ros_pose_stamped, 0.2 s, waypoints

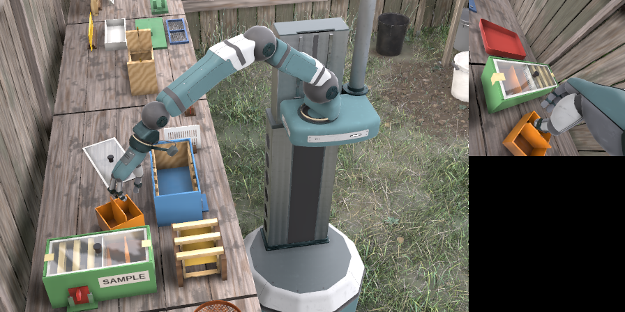R 376 -633 198, -7 -4 -100, 52 -85 0, 26, tips 15 26 125, 21 67 125, 4 67 125. Base. Camera 1550 -509 1222, -78 11 -62, 16 99 -1
pose: {position: {x: 0.3765, y: -0.6328, z: 0.1979}, orientation: {x: 0.961, y: 0.273, z: -0.038, w: 0.010}}
gripper: {position: 0.0259}
thumb: {thumb_x: 0.0151, thumb_y: 0.0264, thumb_z: 0.1246}
index: {index_x: 0.0211, index_y: 0.0674, index_z: 0.1253}
middle: {middle_x: 0.0042, middle_y: 0.0672, middle_z: 0.1255}
base: {forward: 0.0000, left: 0.0000, turn_left: 0.000}

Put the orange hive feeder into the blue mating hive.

pose: {position: {x: 0.3367, y: -0.6650, z: 0.1675}, orientation: {x: 0.969, y: 0.245, z: -0.042, w: 0.010}}
gripper: {position: 0.0258}
thumb: {thumb_x: 0.0152, thumb_y: 0.0265, thumb_z: 0.1246}
index: {index_x: 0.0211, index_y: 0.0675, index_z: 0.1252}
middle: {middle_x: 0.0042, middle_y: 0.0665, middle_z: 0.1250}
